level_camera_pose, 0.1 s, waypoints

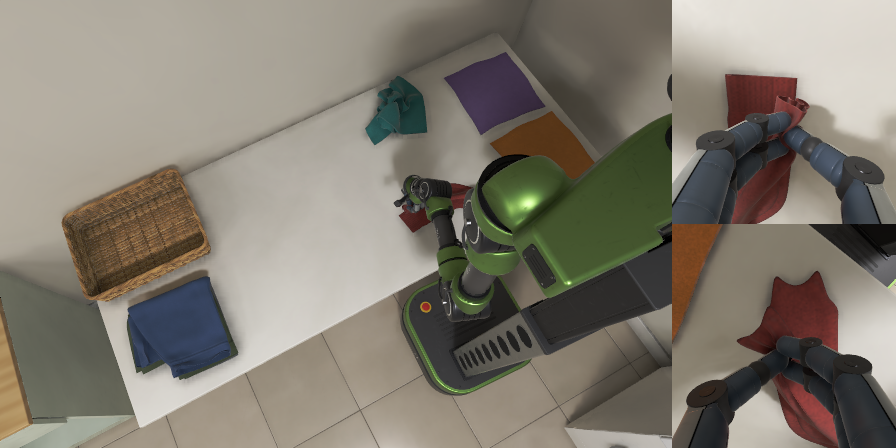R 517 1485 677, 0 100 0, -41 0 -91, 0, tips 0 -5 144, 12 3 146, -12 4 146. L 204 1484 642, 0 100 0, -55 0 83, 0, tips 0 8 145, 12 -3 146, -12 -2 145. Base. Camera 1560, -3 93 36, 100 3 0
R629871419500600500459500409000t500500500i500500500m500500500 L551871410500600500445500583000t500500500i500500500m500500500 B500500500

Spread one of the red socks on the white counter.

R630876416500600500459500409000t500528482i500477486m500476486 L552876407500600500444500583000t500469480i500524486m500522487 B500499500
